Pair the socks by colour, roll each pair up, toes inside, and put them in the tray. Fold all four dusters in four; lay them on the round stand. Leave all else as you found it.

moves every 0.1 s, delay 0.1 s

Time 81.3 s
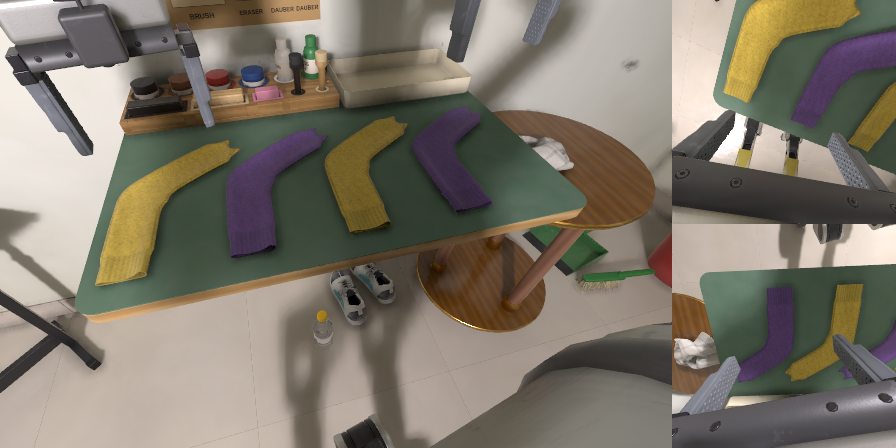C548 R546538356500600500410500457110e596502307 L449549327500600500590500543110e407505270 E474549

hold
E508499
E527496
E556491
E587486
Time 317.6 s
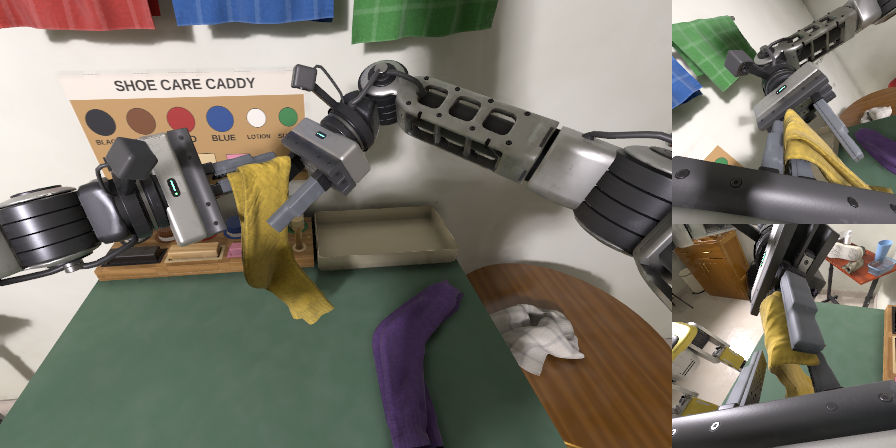C536 R476556333430553451443500582044e568538313 L481542342582500557535579450004e380541265 E492536

hold
R500500500500500500494
hold
R500500500500500500494
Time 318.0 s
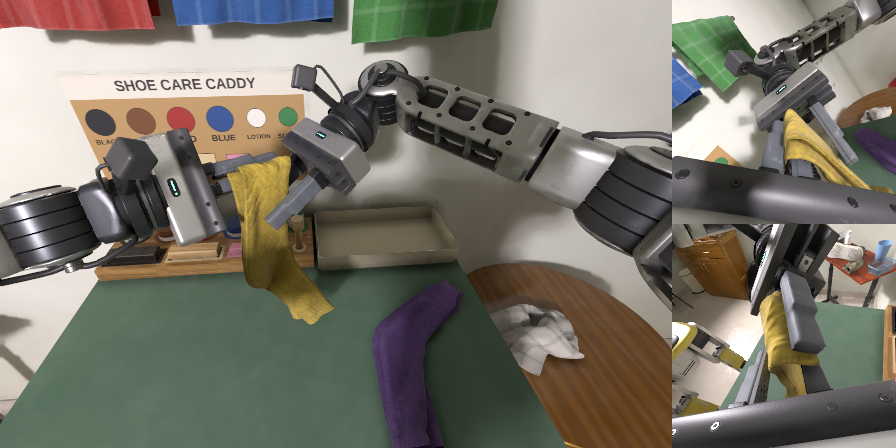C536 R476556333430553451443500582032e568538313 L481542342582500557535579450004e380541265 E492536

hold
R500500500500500500494
hold
R500500500500500500494
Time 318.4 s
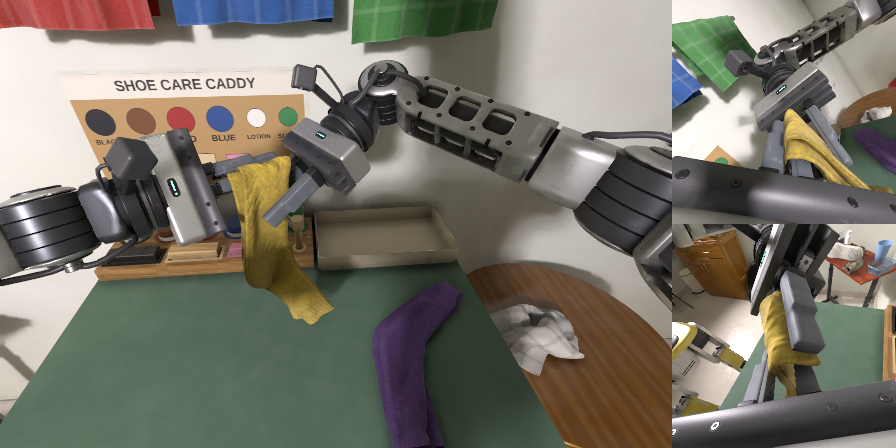C536 R476556333430553451443500582020e568538313 L481542342582500557535579450004e380541265 E492536

hold
R500500500500500500495
hold
R500500500500500500497
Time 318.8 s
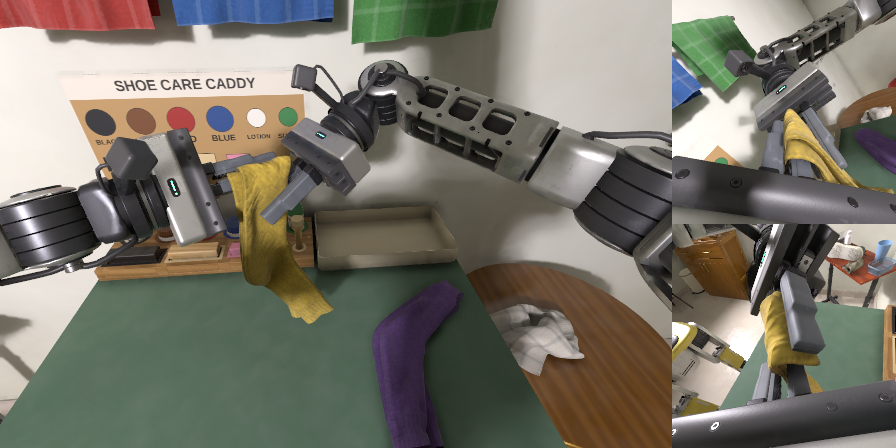C536 R476556333430553451443500582008e568538313 L481542342582500557535579450004e380541265 E492536

hold
hold
hold
R500500500500500500497
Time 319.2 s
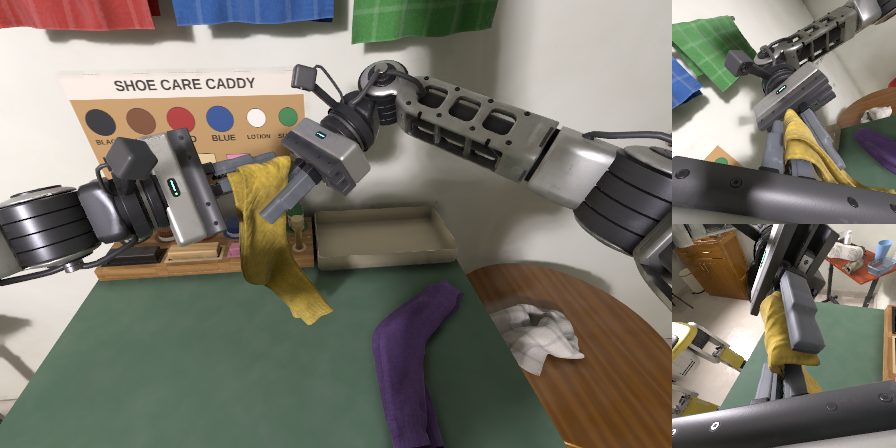C536 R476556333430553451443500582004e568538313 L481542342582500557535579450004e380541265 E492536

hold
hold
hold
R500500500500500500504
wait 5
R502501502500500500490 L500500500500500500510
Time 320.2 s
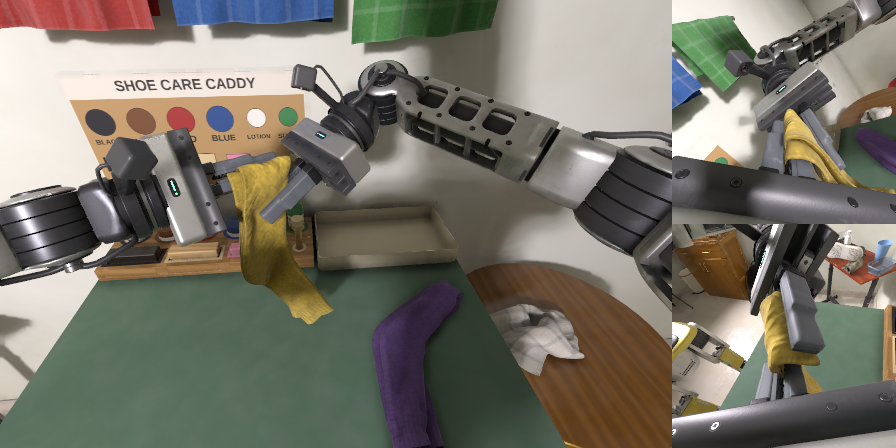C536 R476556333430553451443500582004e568538313 L481542342582500557535579450004e380541265 E492536

R504502503
R506501504
R505500504
R505499504
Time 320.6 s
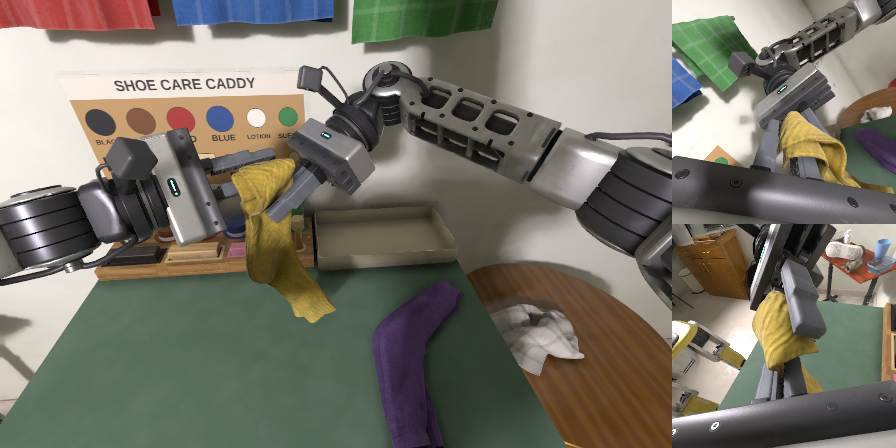C536 R478556335430553451443500582004e568538313 L481542342582500557535579450014e380541265 E492536

R505499504
R505498505
R504497504
R503497504
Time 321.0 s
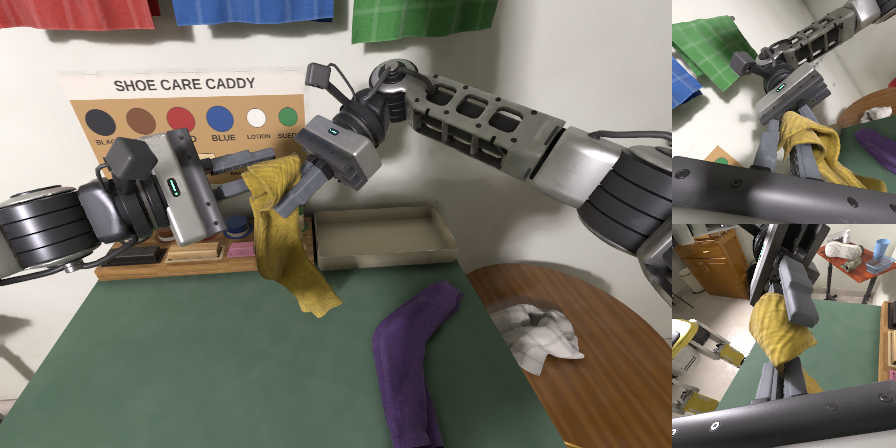C536 R480555337430553451443500582004e568538313 L481542342582500557535579450014e380541265 E492536

R503497504
R502497502
hold
hold
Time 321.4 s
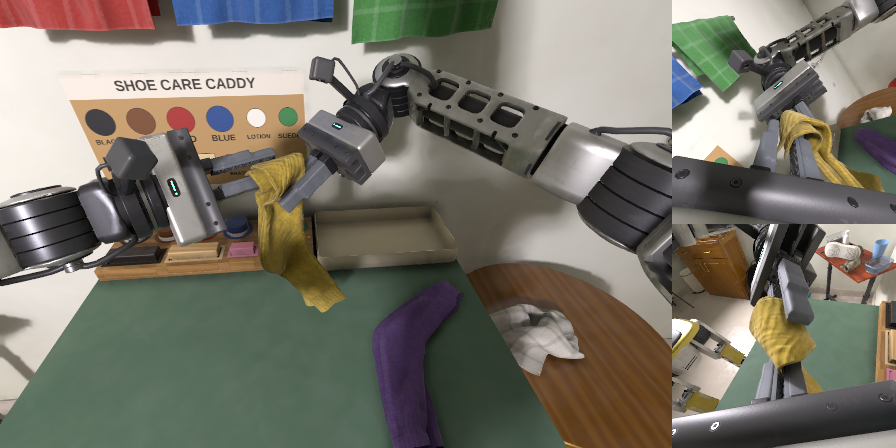C536 R481554338430553451443500582004e568537313 L481542342582500557535579450014e380541265 E492536

hold
hold
hold
hold
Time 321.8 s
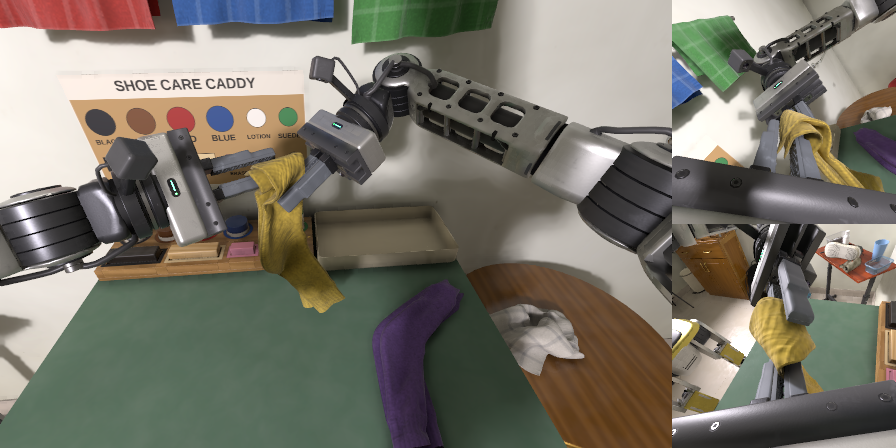C536 R481554338430553451443500582004e568537313 L481542342582500557535579450014e380541265 E492536

hold
hold
hold
hold
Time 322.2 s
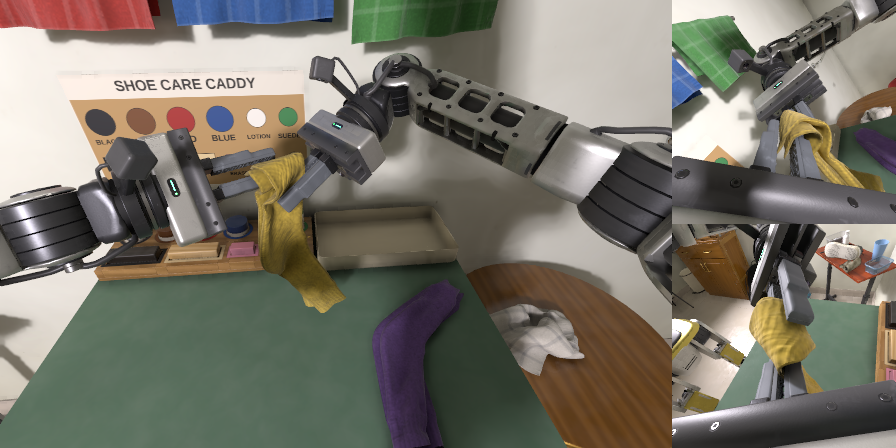C536 R481554338430553451443500582004e568537313 L481542342582500557535579450014e380541265 E492536

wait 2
R499499501
R499498502
R498497502
R498497502
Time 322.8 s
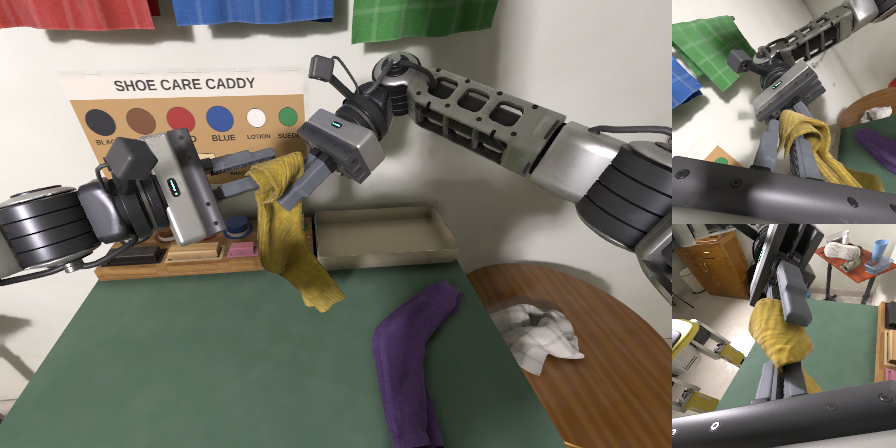C536 R481554338430553451443500582004e567537313 L481542342582500557535579450014e380541265 E492536

R498497502
R499498502
hold
R500499500
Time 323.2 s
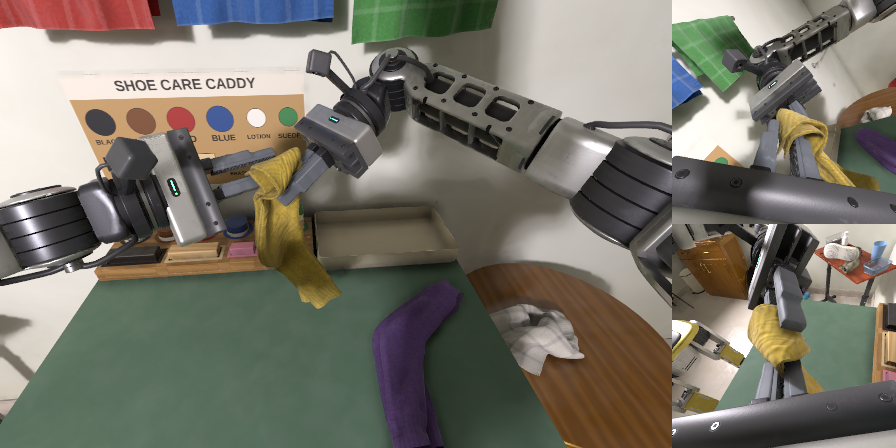C536 R480553339430553451443500582004e566536313 L481542342582500557535579450014e380541265 E492536

hold
hold
hold
hold
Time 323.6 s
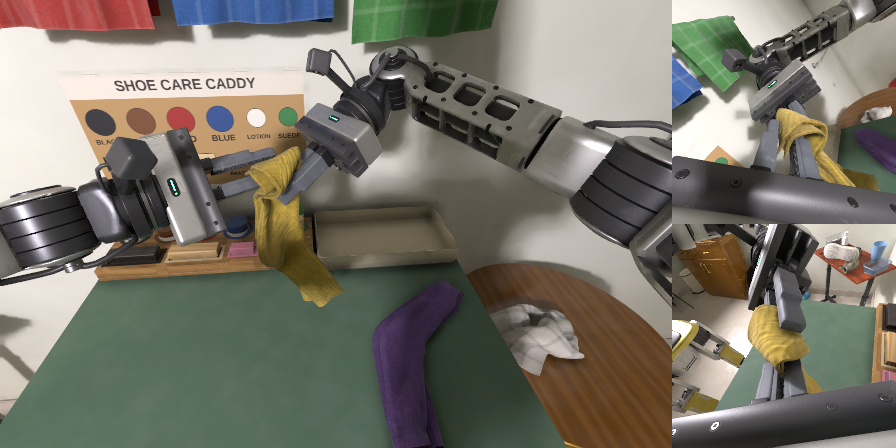C536 R480552339430553451443500582004e566536313 L481542342582500557535579450014e380541265 E492536

hold
hold
hold
hold
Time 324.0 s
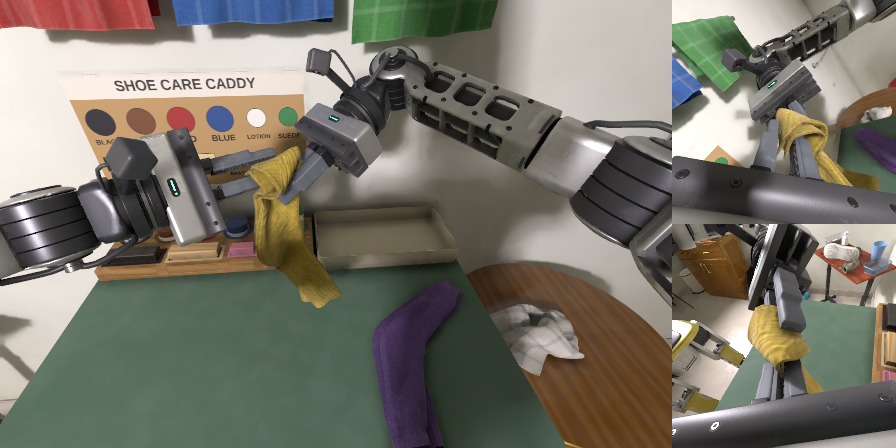C536 R480552339430553451443500582004e566536313 L481542342582500557535579450014e380542265 E492536

hold
hold
hold
L500500500500500500495
hold
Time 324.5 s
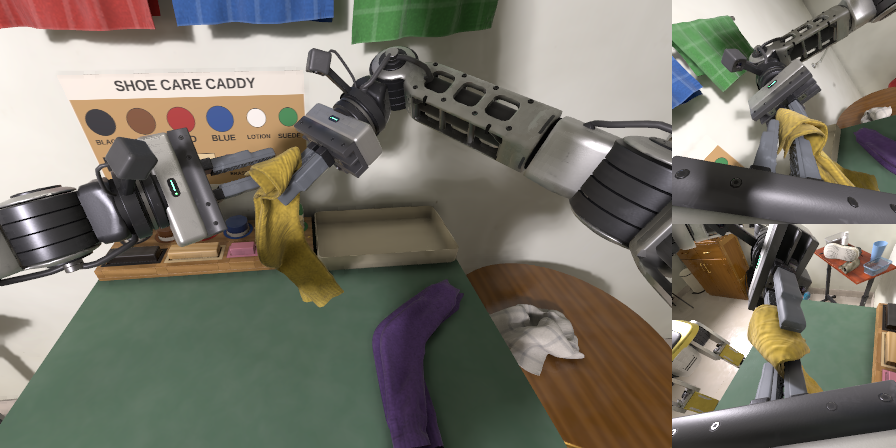C536 R480553339430553451443500582004e566536313 L481542342582500557535579450014e380542265 E492536

L500500500500500500497
hold
L500500500500500500497
hold
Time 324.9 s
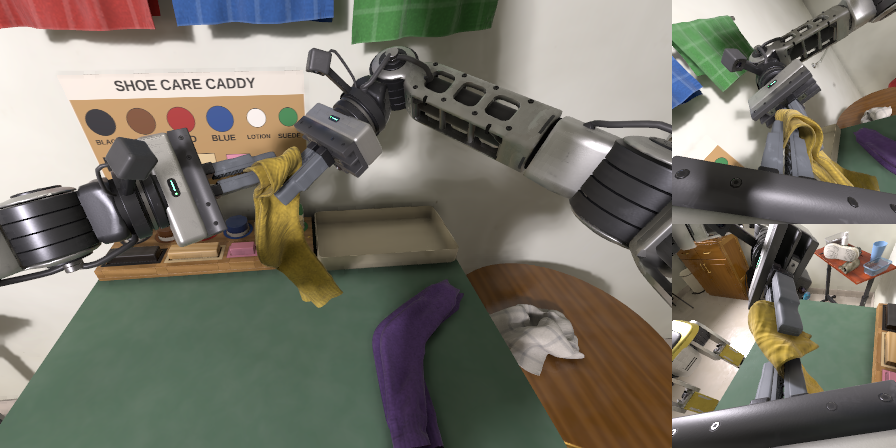C536 R480552339430553451443500582004e566536313 L480542342582500557535579450005e380542265 E492536

hold
L500500500500500500504
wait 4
R504500503500500500536
R508499506
R512495509
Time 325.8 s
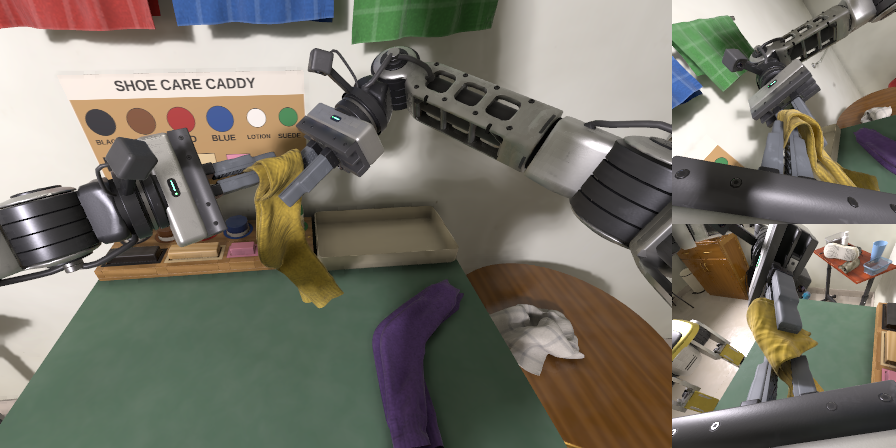C536 R482552340430553451443500582040e566536313 L481542342582500557535579450004e380542265 E492536

R515491510
R516488511
R515487512501500499500
R513491510503500496500
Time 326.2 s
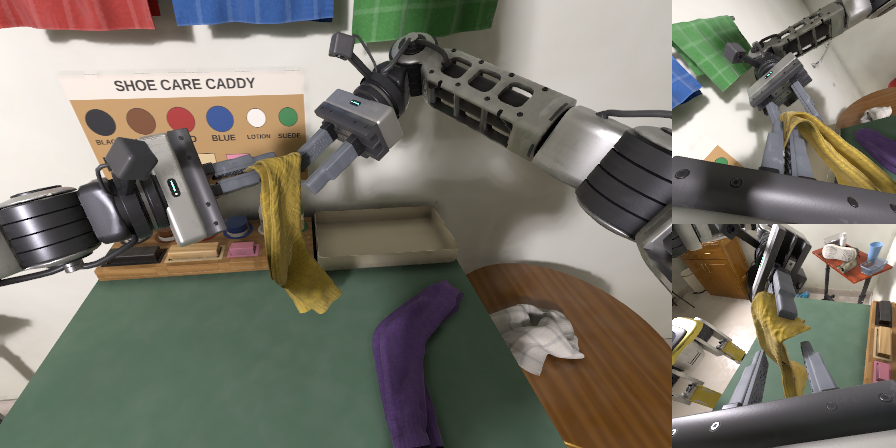C536 R488548344430553451443500582040e567534313 L481542342582500557535579450004e380542265 E492536

R510495509505500493500
R509497508506500491500
R508497508506500491500
R508498507506499492500
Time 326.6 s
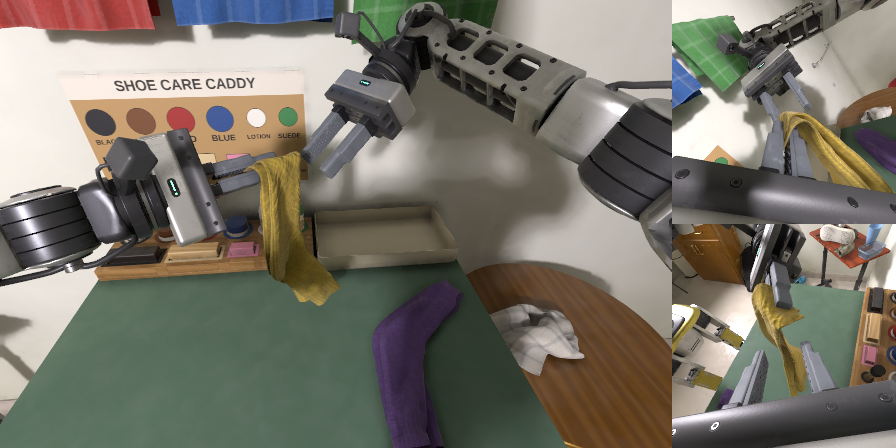C536 R492546348437563456443500582040e565528313 L480542342582500557535579450004e380542265 E492536

R508498508506500492500
R507498507506500492500
R506499506506500492500
R506499506506500492500
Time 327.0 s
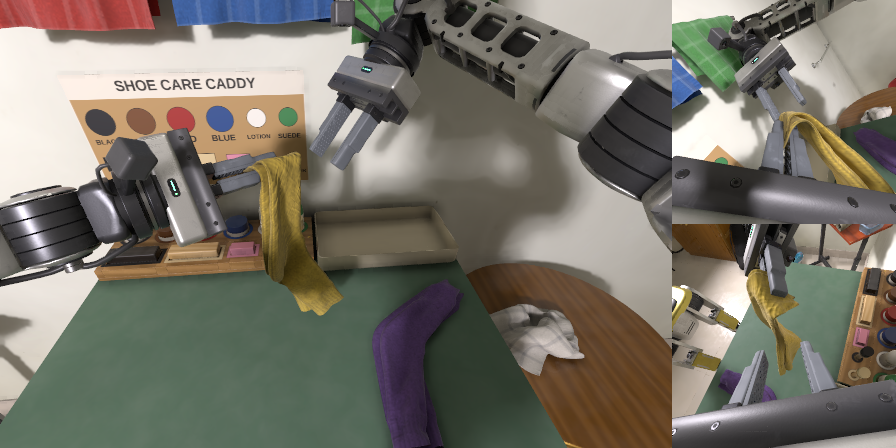C536 R496545351445574462442500582040e563523313 L480542342582500557535579450004e380542265 E492536

R506500505506500491500
R504500504506500492500
R503500503505500493500
R502500503504500494500
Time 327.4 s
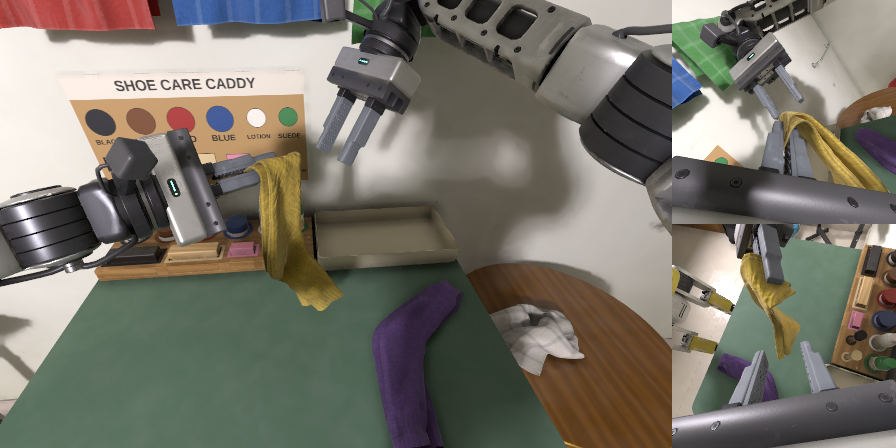C536 R498545354455583468442500582040e561519313 L481542342582500557535579450004e380542265 E492536

R501501502503500496500
R500500501502500498500
hold
hold
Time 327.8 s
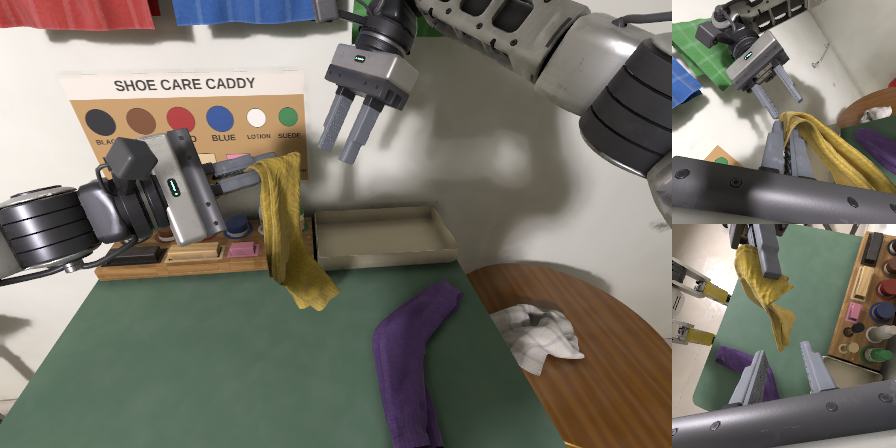C536 R498545354459587472442500582040e560517312 L480542342582500557535579450004e380541265 E492536

hold
hold
hold
hold
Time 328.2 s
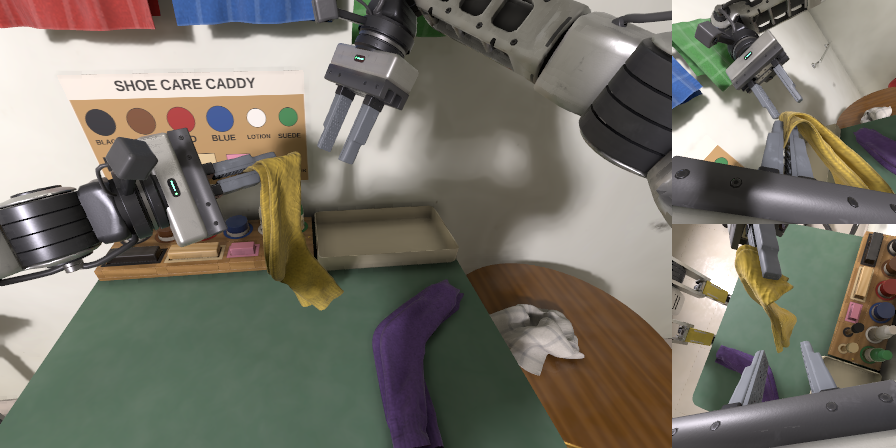C536 R498545354459587472442500582040e560517312 L480542342582500557535579450004e380541265 E492536

hold
hold
hold
hold
L500500500494500496500
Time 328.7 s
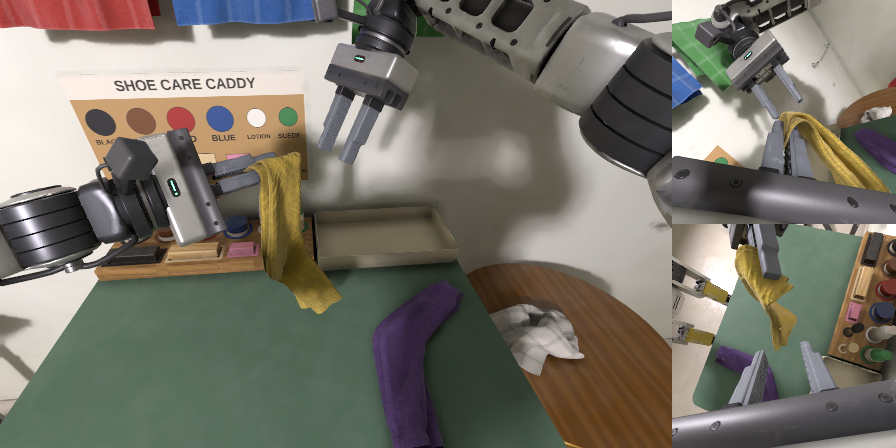C536 R498545354459587472442500582040e560517312 L480542342582500557535579450004e380541265 E492536

L500500500487500491500
L500500500480500486500
L500500500475500482500
L500500500473500480500
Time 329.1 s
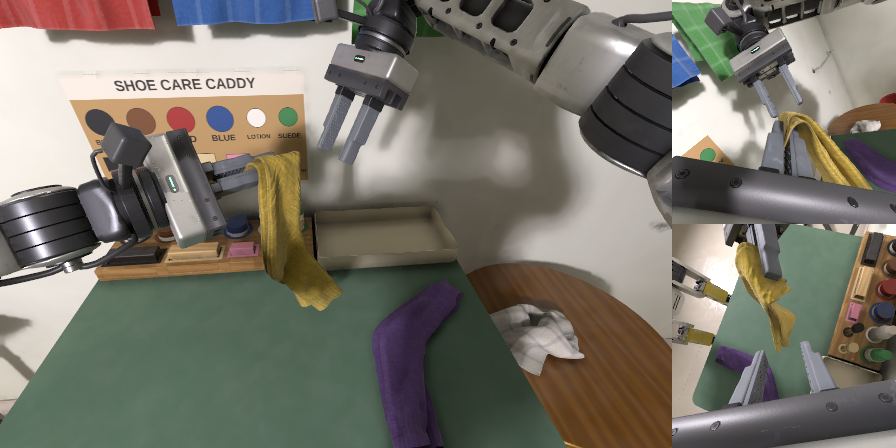C536 R498545354459587472442500582040e560517312 L481542342582500557544564437004e380541265 E492536

L500500500472500480500
L501500500472500480500
L500500500472500480500
L500500499472500480500
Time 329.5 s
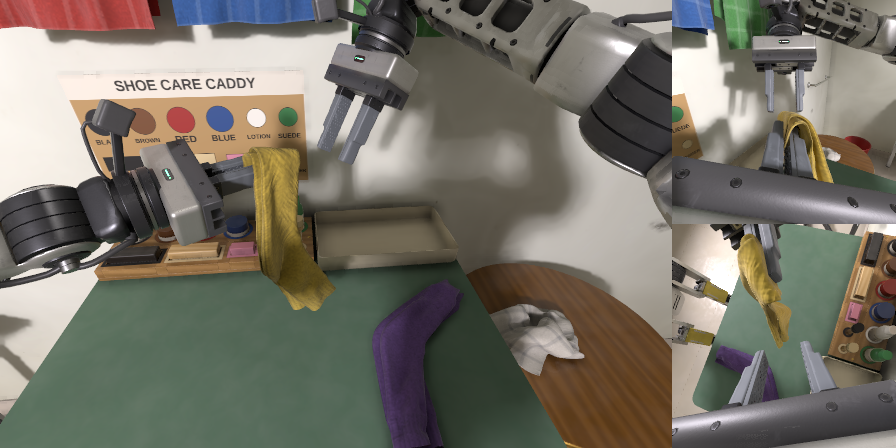C536 R498545354459587472442500582040e560517312 L481542342582500557557512419004e380542265 E492536

L500500500472500480500
L500500500472500480500
L500500500472500480500
L500500500472500480500
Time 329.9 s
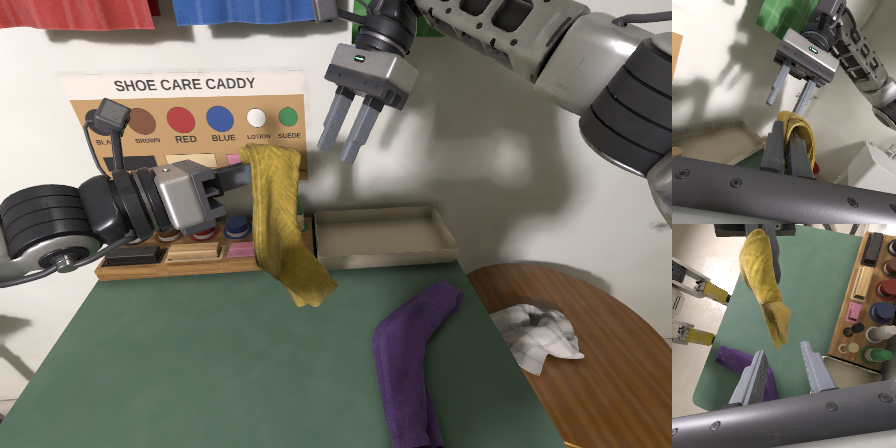C536 R498545354459587472442500582040e560517312 L481542342582500558554466423004e380542265 E492536

L500500500472500480500
L500500500472500480500
L500500500472500480500
L500500500472500480500
